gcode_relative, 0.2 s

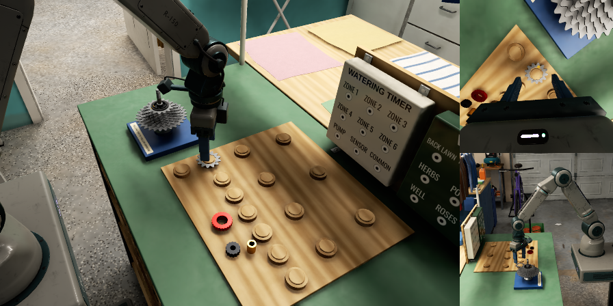R 509 90 923, 0 0 -100, 62 79 0, 63. Base. Camera 230 -464 1461, 39 63 -67, 86 -51 1

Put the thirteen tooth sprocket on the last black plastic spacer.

G91 G1 X-0.1 Y0.4 Z-10.7
